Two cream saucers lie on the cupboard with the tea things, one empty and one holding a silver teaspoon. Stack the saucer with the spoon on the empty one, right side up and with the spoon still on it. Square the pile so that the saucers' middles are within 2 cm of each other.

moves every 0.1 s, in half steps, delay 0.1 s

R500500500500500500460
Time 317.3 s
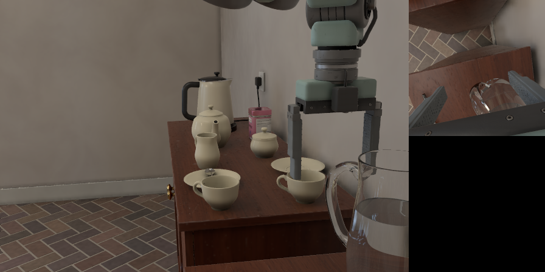C513 R549555410500600500599500511110e520478363

R493502510503500498460
R482504529511500494460e486494485
R467506550520498490500e475494477
R460508566528498487460
R455510577532498483460
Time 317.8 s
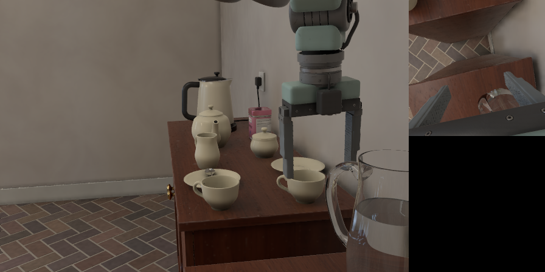C513 R545556417506599510599493512091e517478361

R453510581534498482460
R456506584533496480460
R458506580530494480460
R459502581530494480460
R459502581529494478462
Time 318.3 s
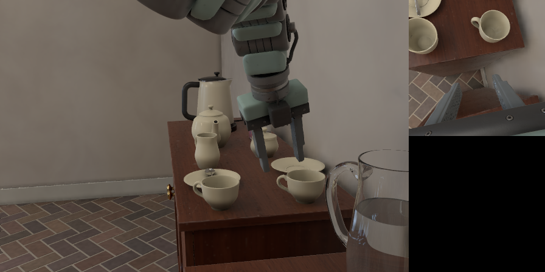C513 R533558438521591536596474511051e504484358

R461498585526494475500
R462496582525492473500
R463492581522492473500
R463490581519494473500
R458486580515496471500
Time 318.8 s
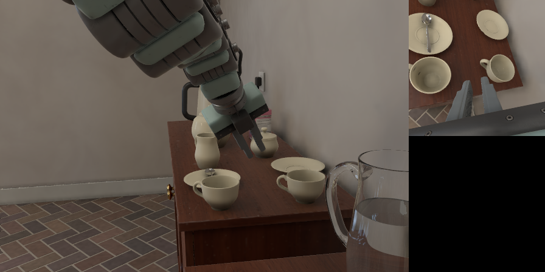C513 R523557460537574556587451509018e490496363

R455480577510496470500
R450474573504498469500
R448468570499502468500
R441464565494506469500
R441458558491510469500
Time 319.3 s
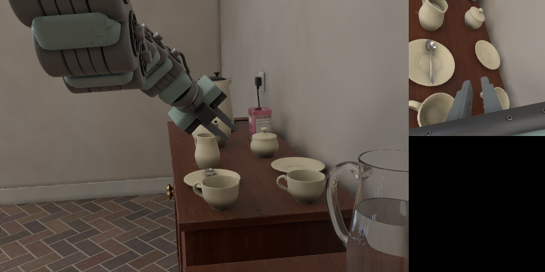C513 R510551479554559560570429507018e469504378

R436450551488512471500
R434446545485516474500
R432446539482520476500
R430444533482522476500
R431448528481522479500e405464597
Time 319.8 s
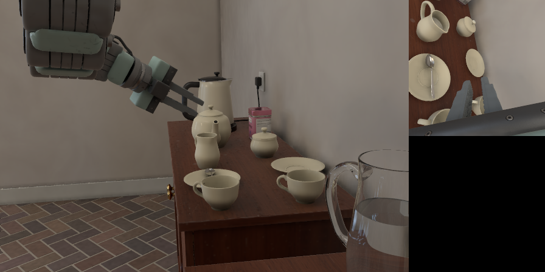C513 R492538492574549545551415509018e449502401

R437450523484520482500e409458592
R448458517488518487500e428460577
R463468511490516490500
R476482505492510493500
hold
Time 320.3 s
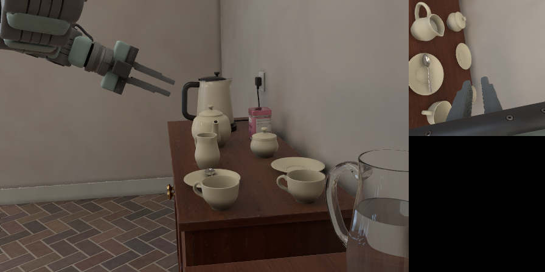C513 R477527496586542527541409512018e428493422

hold
hold
hold
hold
R500506500e501506502
R500516500e501516502
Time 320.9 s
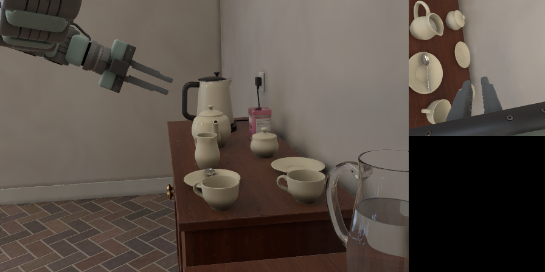C513 R477527496587542526540409512018e426491424

R500526500e500528500
R500536500e500538500
R500546500e500544500
R500554500e501546502
R500548500e501544502
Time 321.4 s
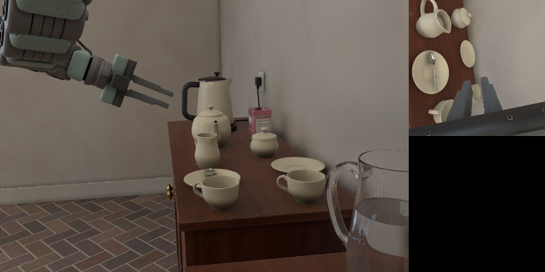C513 R477536496587542526540409512018e427499424

R500542500e500542500
R500540500e500540500
R500538500e500540500
R500540500e500540500
R500540500e500540500
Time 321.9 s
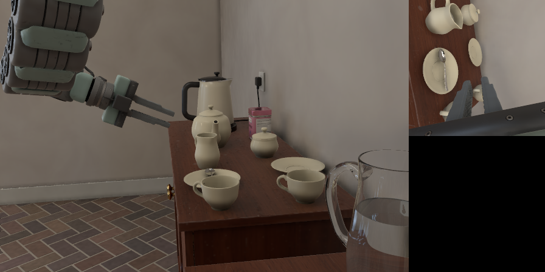C513 R477548496587542526540409512018e427511425

R500542500e500540500
R500540500e500540500
R500538500e500540500
R501538502e500540500
R500540500e500542500
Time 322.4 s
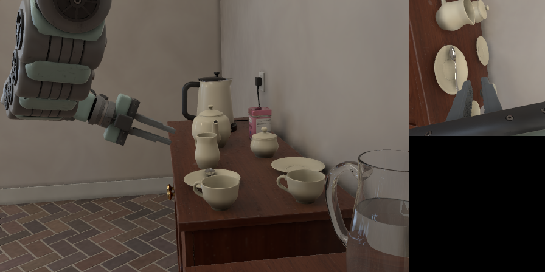C513 R477559496587542526540409512018e427521424

R500542500e500542500
R500544500e500542500
R500540500e500542500
R500540500e500542500
R500542500e500542500
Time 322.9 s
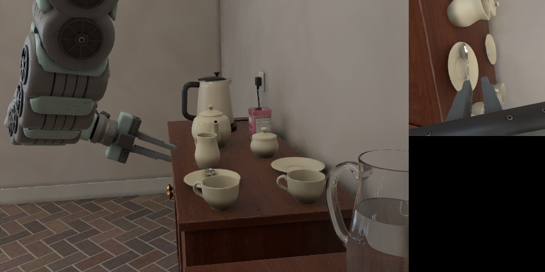C513 R477570496587542526540409512018e427532425

R500542500e500542500
R500536500e500540500
R500526500e499536498
R500514500e500522500
hold
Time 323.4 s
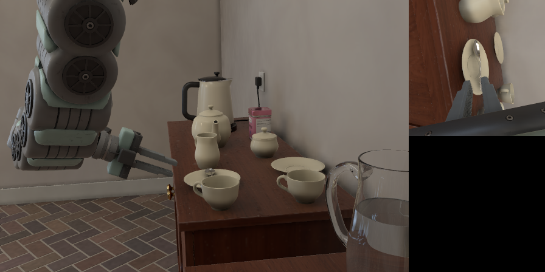C513 R477579496587542526540409512018e427543424

hold
hold
hold
R504512505
R507524510
R511530512
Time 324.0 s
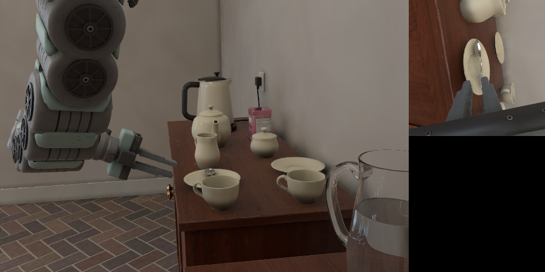C513 R477580497587542526540409512018e427544425

R513532510
R514526509
R516520508
R522514509
R526508508
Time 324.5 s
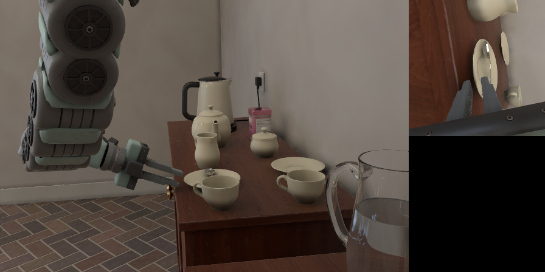C513 R481587499587542526540409512018e429545428

R522504506
R516502505
R509500506
R507500502
R503500500
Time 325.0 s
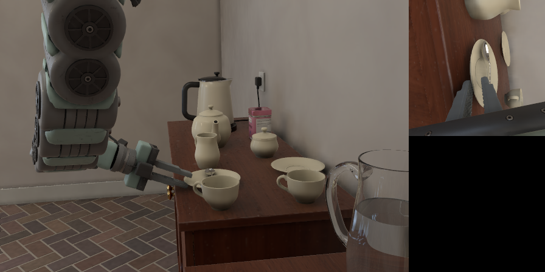C513 R486588501587542526540409512018e433546429

hold
R501500502500500500482
hold
R500500500
hold
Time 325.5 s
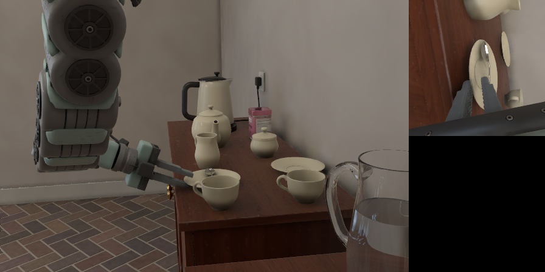C513 R486588501587542526540409512018e433546429

hold
hold
hold
hold
R500494500500500497500
R500486500501500494500
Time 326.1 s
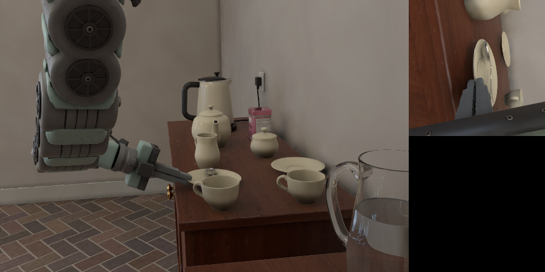C513 R486588501587542526540409512002e433546429

R500474500503500490500
R500468503504500489500
R498470501503500490500
R500474500502500493500
R502484499
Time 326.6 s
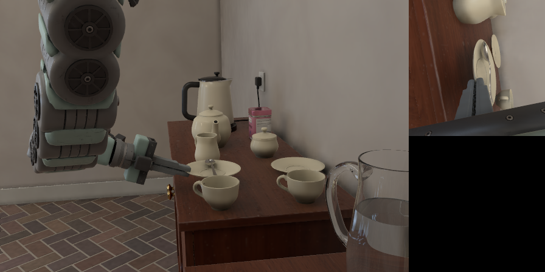C513 R486582501589536527534407510002e432546429

hold
R501498502500500497500
hold
R500500500500500497500
hold
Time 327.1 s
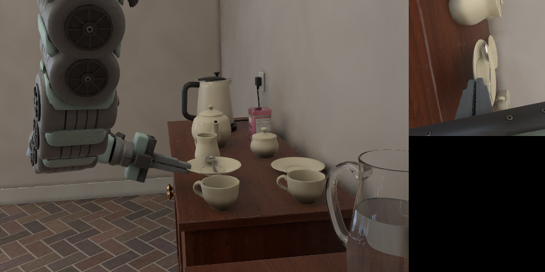C513 R486580501590535527533406510002e432546428

hold
R508496504500500500500
R519496508500500503500
R535498513
R548498517
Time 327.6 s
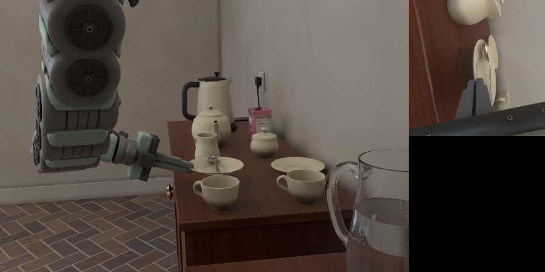C513 R489580502589536527534407510002e433546429

R561500521502500496500
R571500527
R583498530502500496500
R589500531502500496500
R594500531501500494500
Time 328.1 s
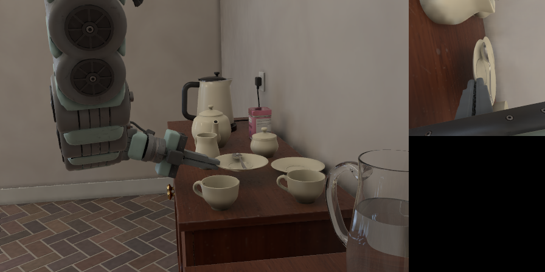C513 R507580509590534527533406510002e444546434

R595500533
R594498534502500496500
R591502531
R586506528
R579506528502498496500
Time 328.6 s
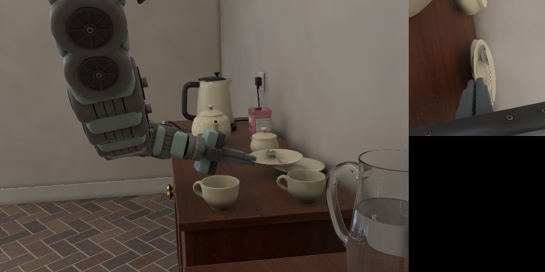C513 R532581517591531527530405509002e459544444

R567512525
R553518517500500500500
R536514515499500508500
R526508508495500514500
R514506502495500516500
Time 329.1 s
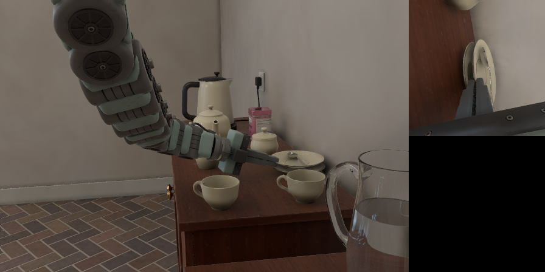C513 R547585523590534527532406509002e468539453

R504502502496500515500
hold
R501498502498500501500
hold
hold
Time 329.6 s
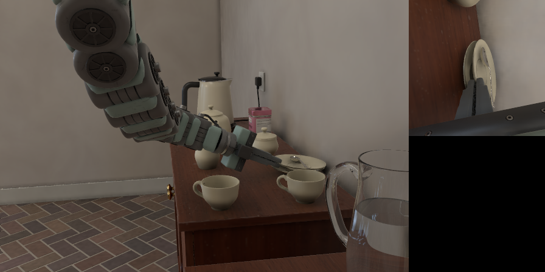C513 R548585523587543526541410512002e472538452

hold
hold
R500498500500500500510
R500498500501500502507
hold
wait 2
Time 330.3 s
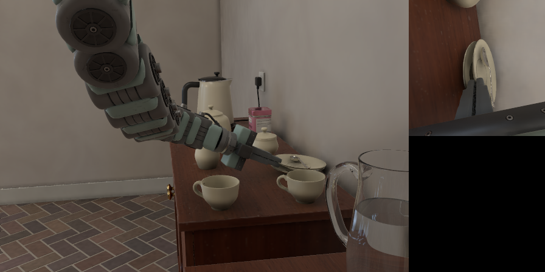C513 R548585523586544526542410512003e472538452

hold
hold
R496498498498500501500
R492496496496500505500
R486496495497500510500
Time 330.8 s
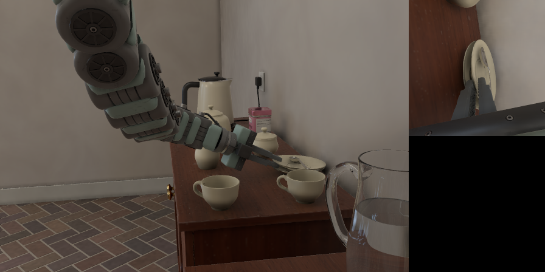C513 R547585523586544526542410512008e472538452

R485494496498500511500
R480494497498500511500
R479492496497500512522
R474478492495500514500
R470460487492500516540e488486497
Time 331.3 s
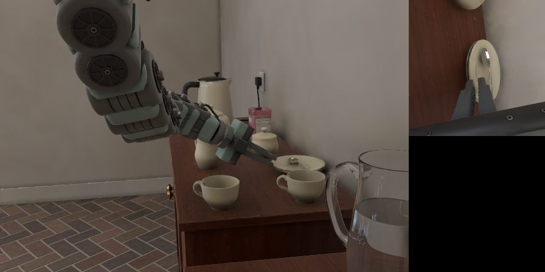C513 R543583522581553525551415515008e472537450

R467438493495500516540e485474504
R471422495496502515540e488464511
R478428494495502514540e494462515
R485444496496500511533
R493468498
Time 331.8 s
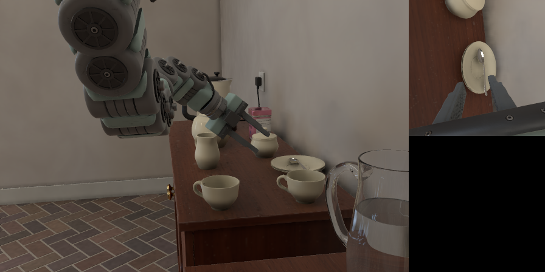C513 R535568519572565522563424519046e470531450

R497490500
hold
hold
hold
hold
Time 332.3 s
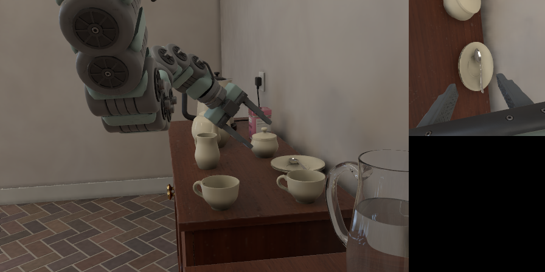C513 R534564519571567522564426519070e470529451

hold
hold
hold
hold
hold
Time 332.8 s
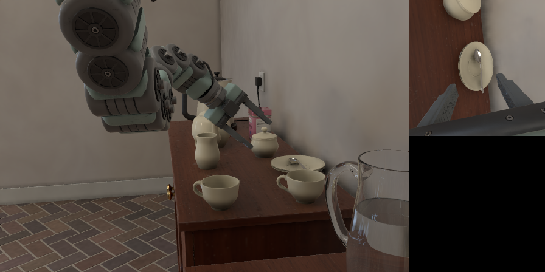C513 R534564519571567522564426519070e470529451

hold
hold
hold
hold
hold
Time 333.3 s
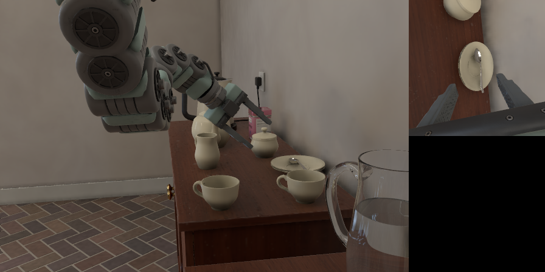C513 R534564519571567522564426519070e470529451

done
